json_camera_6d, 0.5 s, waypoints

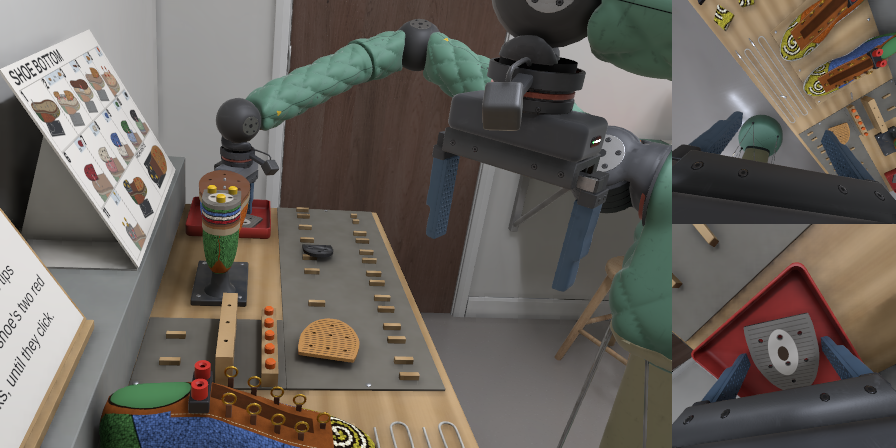R -212 -15 1276, -10 91 41, -31 36 -88, 99. L 137 19 511, -9 91 40, -73 -33 59, 110. Camera 524, 10 -91 -40
{"right": {"position": [-0.212, -0.015, 1.276], "rotation": [0.945, 0.212, -0.248, -0.311, 0.363, -0.878], "gripper": 0.099}, "left": {"position": [0.137, 0.019, 0.511], "rotation": [-0.674, 0.235, -0.700, -0.733, -0.331, 0.595], "gripper": 0.110}}

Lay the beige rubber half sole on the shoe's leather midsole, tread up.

{"right": {"position": [-0.207, -0.054, 1.257], "rotation": [0.944, 0.206, -0.259, -0.318, 0.347, -0.882], "gripper": 0.099}, "left": {"position": [0.137, 0.019, 0.511], "rotation": [-0.675, 0.235, -0.699, -0.732, -0.332, 0.595], "gripper": 0.110}}
